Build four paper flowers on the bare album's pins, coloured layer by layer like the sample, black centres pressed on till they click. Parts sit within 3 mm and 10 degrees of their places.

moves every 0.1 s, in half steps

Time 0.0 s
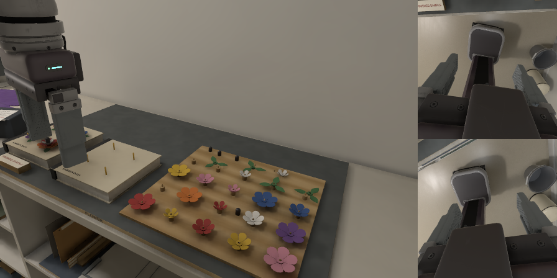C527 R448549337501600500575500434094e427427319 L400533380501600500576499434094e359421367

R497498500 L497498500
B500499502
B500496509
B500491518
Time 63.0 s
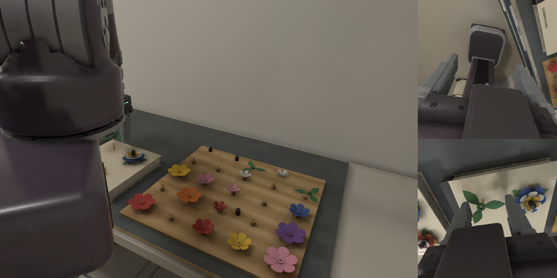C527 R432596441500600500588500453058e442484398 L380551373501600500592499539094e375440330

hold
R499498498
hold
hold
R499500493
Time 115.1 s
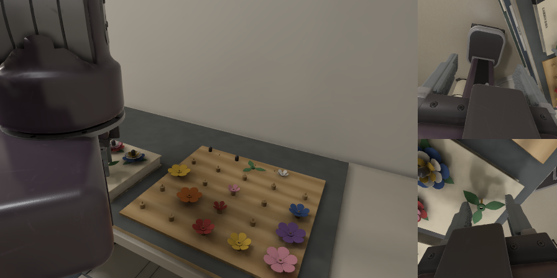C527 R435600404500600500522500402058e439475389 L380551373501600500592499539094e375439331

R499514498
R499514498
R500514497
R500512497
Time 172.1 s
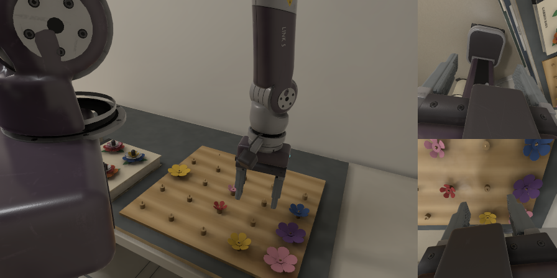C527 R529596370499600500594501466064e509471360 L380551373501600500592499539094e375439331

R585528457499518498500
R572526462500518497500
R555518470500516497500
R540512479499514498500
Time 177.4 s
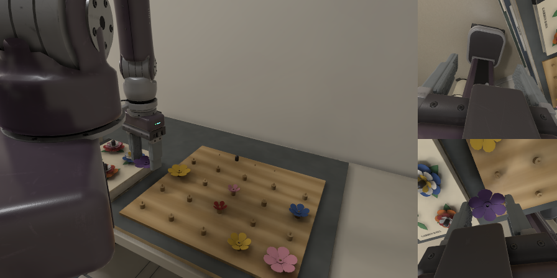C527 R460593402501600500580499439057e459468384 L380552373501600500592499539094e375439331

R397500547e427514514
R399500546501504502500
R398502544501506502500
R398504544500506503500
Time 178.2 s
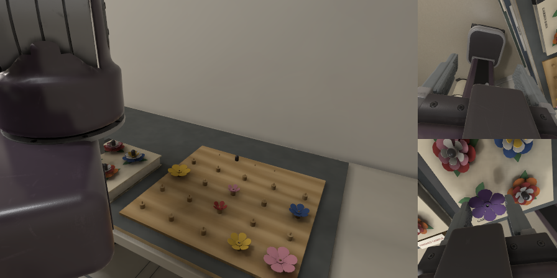C527 R421595420501600499575499434057e433477389 L380551373501600500592499539094e375439331

R467508513
R485504504
hold
hold
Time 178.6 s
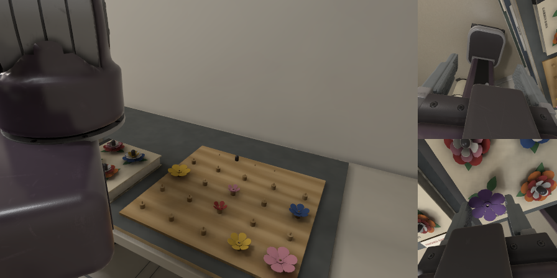C527 R417596422500600500574500433057e431479389 L380551373501600500592499539094e375439331

hold
hold
R499502498
R499508498
R500510497
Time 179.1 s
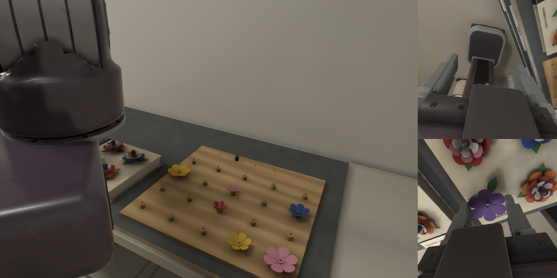C527 R416598422500600500574500433057e430480389 L380551373501600500592499539094e375439331

R500508497
R500508497
R500508497
R500510497
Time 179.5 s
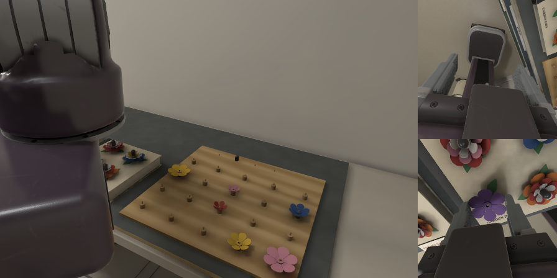C527 R417600422500600500574500433057e430482390 L380551373501600500592499539094e375439331

R499510498
R499512498
R502512499
R500512497
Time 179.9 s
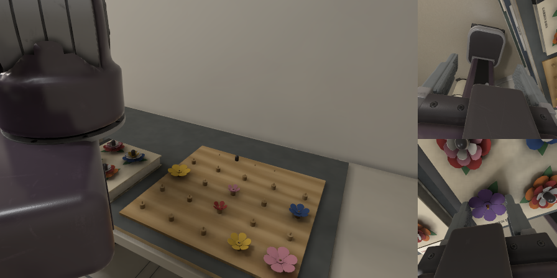C527 R417603422500600500574500433057e430484391 L380551373501600500592499539094e375439331

R500508497
R499504498
hold
hold
R500498497
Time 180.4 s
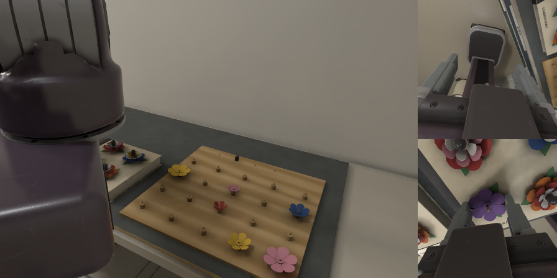C527 R417604422500600500574500433057e430485391 L380551373501600500592499539094e375439331

R500498497500500500510
R500498497500500500507
hold
hold
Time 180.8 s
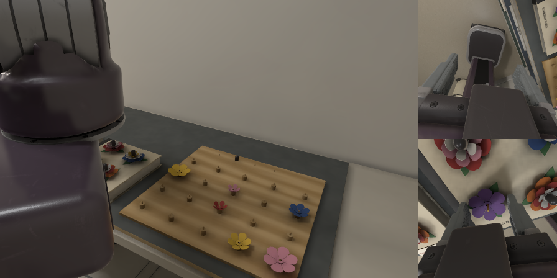C527 R417604422500600500574500433064e430485391 L380551373501600500592499539094e375439331

hold
hold
R499480498
R502462496
R516448488
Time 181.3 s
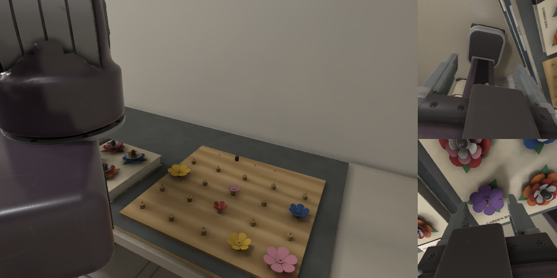C527 R417599421500600500574500433064e430482390 L380552373501600500592499539094e375439331

R534444476500500500486
R559460459
R580482443499498498500
R589496436499496498500
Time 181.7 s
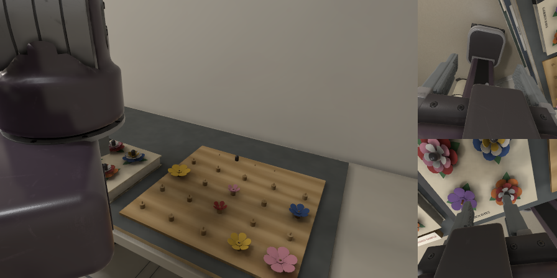C527 R430592412500600500575500434050e438472386 L380551373501600500592499539094e375439331

R591500437500494500500
R592500436500492500500
R591500434499492498500
R589498436499494498500
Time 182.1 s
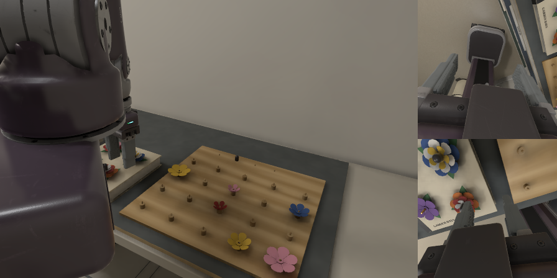C527 R450592400500600500578501438050e450468384 L380551373501600500592499539094e375439331

R589498436499494498500
R589498436499494498500
R591500435500494500500
R589498439500494500500
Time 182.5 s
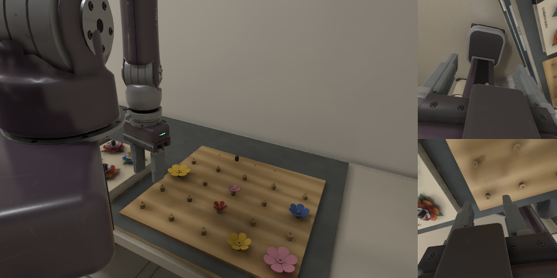C527 R469593386499600501581501441050e466466381 L380552373501600500592499539094e375439331

R590496440499492498500
R590496440499492498500
R592498439499494498500
R591504442499494498500
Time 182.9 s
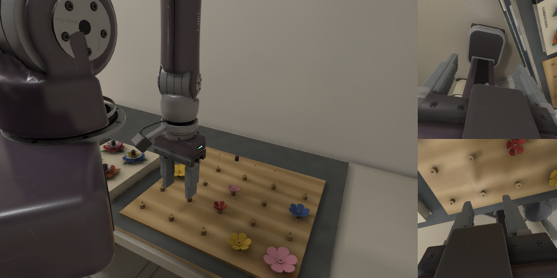C527 R488593374499600500584501445050e482466369 L380551373501600500592499539094e375439331

R591510442499494498500
R590518440500494497500
R589522441500494497500
R582524446499494498500
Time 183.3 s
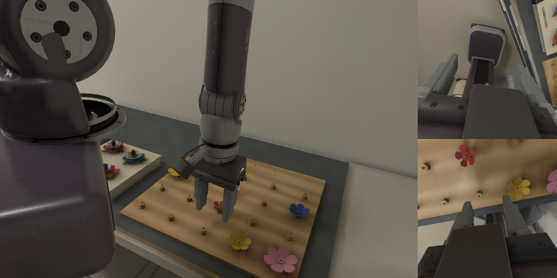C527 R506598362499600501586501449050e499470358 L380551373501600500592499539094e375439331

R573522454498494497500
R556518464498494497500
R539512475
R520506487499498498500
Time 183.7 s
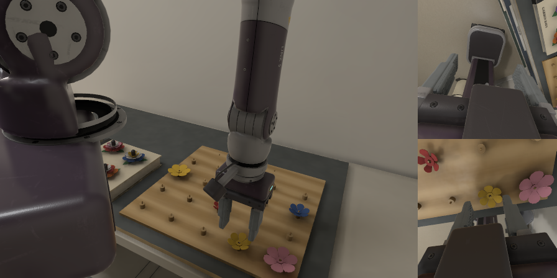C527 R517601355499600500588501452050e509475351 L380551373501600500592499539094e375439331

hold
hold
hold
R499506498
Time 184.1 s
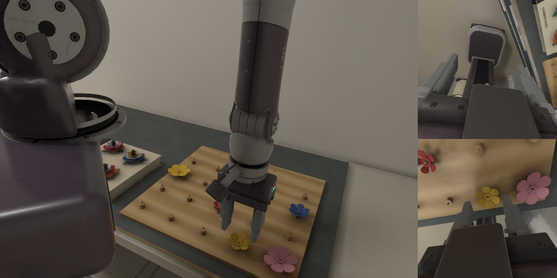C527 R517602355500600500588500452050e509475351 L380551373501600500592499539094e375439331

R499516498
R499520498
R499518498
R502516499
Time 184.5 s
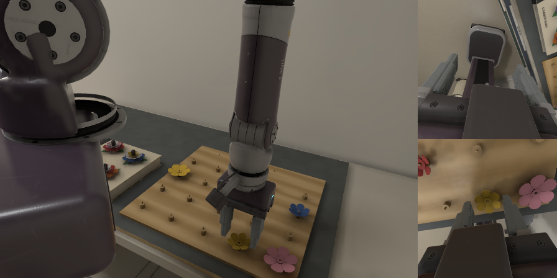C527 R517606355500600500588500452050e509479351 L380551373501600500592499539094e375439331

R500514500
R499512498
R498508497
R499502498
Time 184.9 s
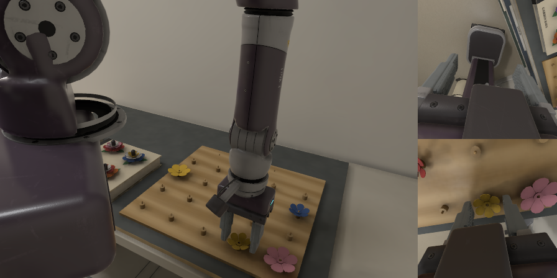C527 R517609355500600500588500452050e509482351 L380551373501600500592499539094e375439331

hold
hold
R499500498502500499495
hold
R499498498
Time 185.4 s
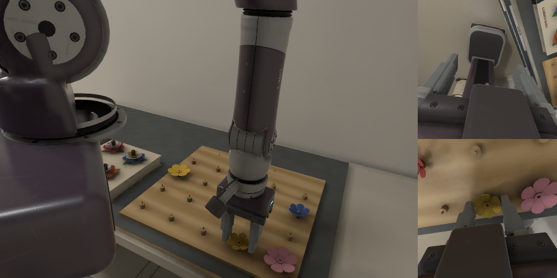C527 R517609355500600500588500452045e509482350 L380551373501600500592499539094e375439331

hold
hold
hold
R499498498500500500497
R499498498500500500496
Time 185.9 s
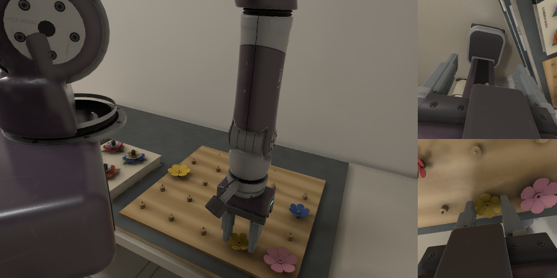C527 R517609355500600500588500452043e509482350 L380551373501600500592499539094e375439331

hold
hold
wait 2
R499482498
R497462500
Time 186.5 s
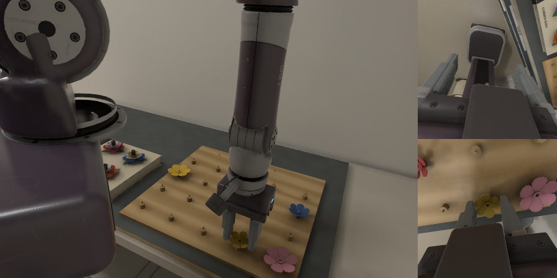C527 R517606355500600500588500452042e509481350 L380551373501600500592499539094e375439331

R492440503500498500500
R480430510500496500500
R454440528500494500500
R427458546498494501500
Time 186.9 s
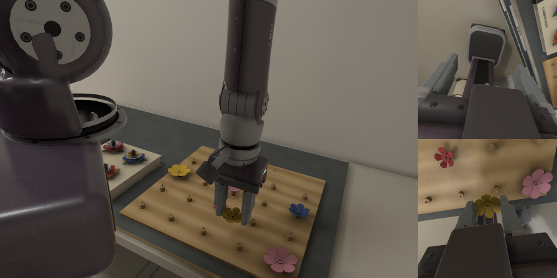C527 R511594359501600500589499455042e504468353 L381551373501600500592499539094e375439331

R410478557498492501500
R404492559501492502500
R404500559501492502500
R404500559501494502500
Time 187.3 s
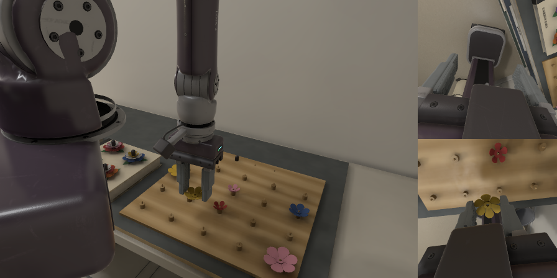C527 R492592372501600499591499460042e487466363 L380551373501600500592499539094e375439331

R404500559501494502500
R404502559501492502500
R404502559501492502500
R403502558501492502500
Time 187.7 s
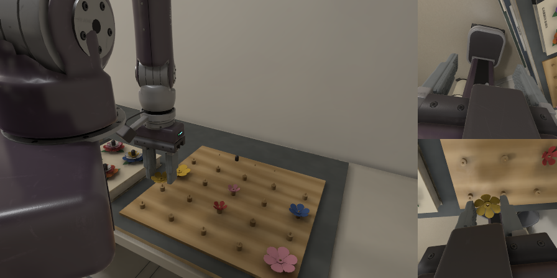C527 R472592386501600499593499464042e471466373 L380551373501600500592499539094e375439331

R406502558501492502500
R406502558501492502500e428502571 Le500498500
R406502558502494503500
R405504556502494503500
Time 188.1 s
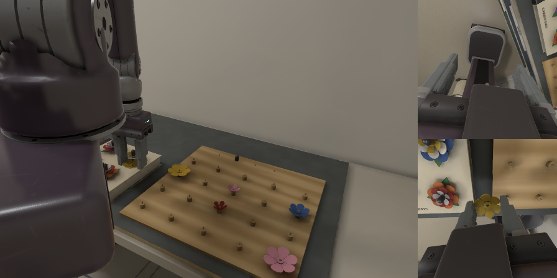C527 R453592399501600499595499469042e455466384 L380551373501600500592499539094e375439331

R403502558501492502500
R403500560501492502500
R404502562501492502500
R405506561501492502500
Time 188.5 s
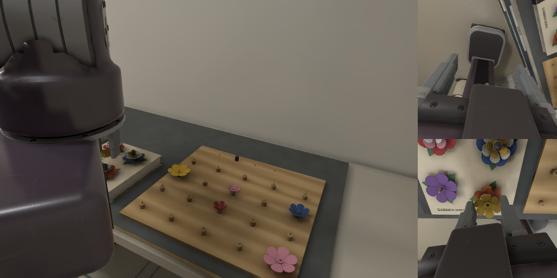C527 R433593411501600499597499474042e441469388 L380551373501600501592499539094e375439331

R412508556501492502500
R424512549501494502500
R443512537501494502500
R460510523
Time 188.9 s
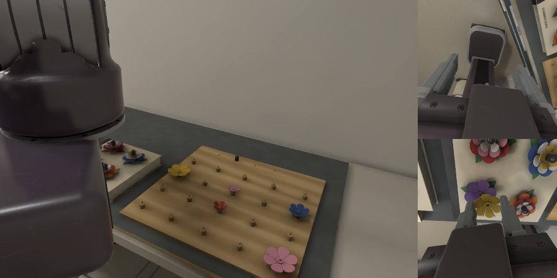C527 R418595421501600499598499478042e432476390 L380552373501600500592499539094e375439331

R479504512
R492500503501498502500
hold
hold
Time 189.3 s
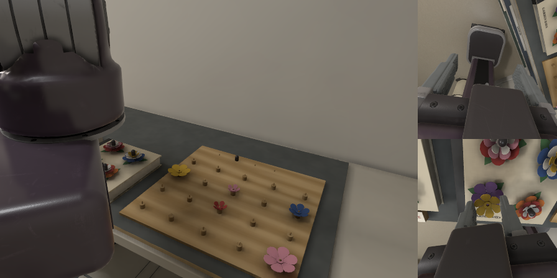C527 R417596422500600500598500479042e430478391 L380551373501600500592499539094e375439331

R500500497
hold
R500502497
R500506497
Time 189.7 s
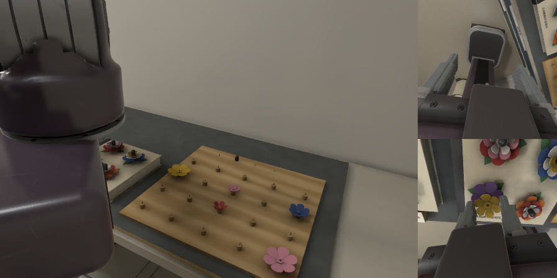C527 R417596422500600500598500479042e430478391 L380551373501600500592499539094e375439331

R499508498
R499508498
R499508498
R500508497
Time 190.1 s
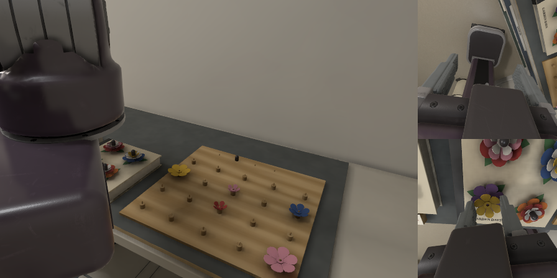C527 R417598422500600500598500479042e430480391 L380551373501600500592499539094e375439331

R500508497
R500512497
R500514497
R500512497
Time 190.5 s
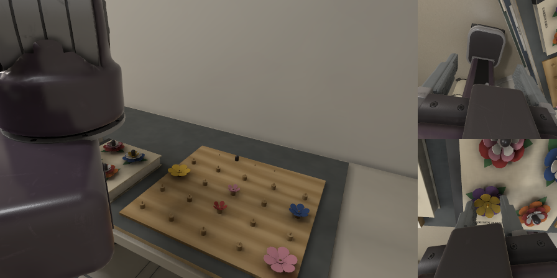C527 R417601422500600500598500479042e429482392 L380551373501600500592499539094e375439331

R500508500
hold
R500500497
R500498497
hold
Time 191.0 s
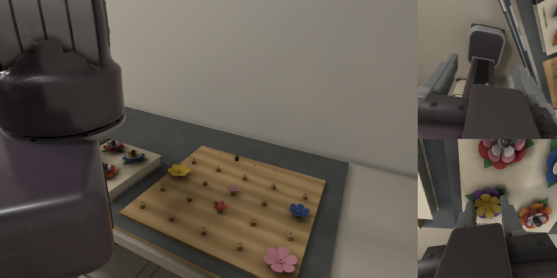C527 R417602422500600500598500479042e429483392 L380551373501600500592499539094e375439331

R499498498500500500508
hold
hold
hold
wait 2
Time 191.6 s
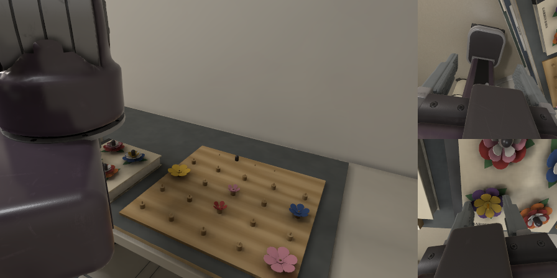C527 R417602422500600500598500479050e429483392 L380551373501600500592499539094e375439331

R502480499
R506460498
R528452491
R555454483500500500488
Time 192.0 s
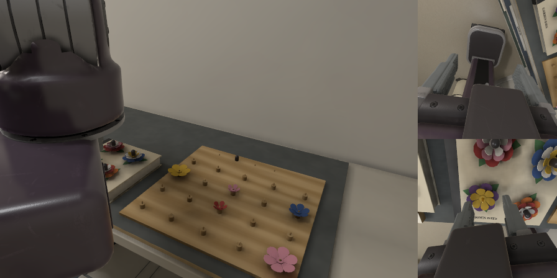C527 R421595421500600500598500479050e432477391 L380552373501600500592499539094e375439331

R584470478
R603488476
R610498473
R608500472
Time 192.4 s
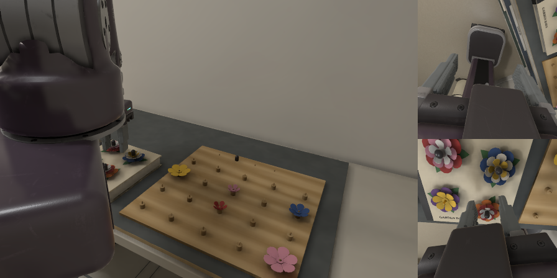C527 R442592416499600500598501479038e445471390 L380551373501600500592499539094e375439331

R609498471
R612498471502498499500
R612498471
R610498473499498498500
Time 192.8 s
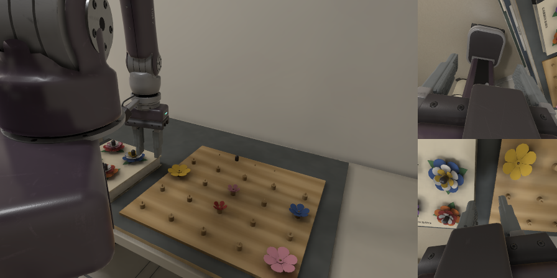C527 R465592411499600501598501480038e461469389 L380551373501600500592499539094e375439331

R609500471
R609500471
R609504471
R609510474500498497500
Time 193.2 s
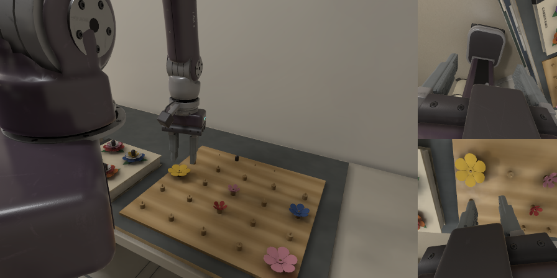C527 R488593406499600500598501481038e478469386 L380551373501600500592499539094e375439331

R608518472
R606524473
R597528475500498500500
R587526478
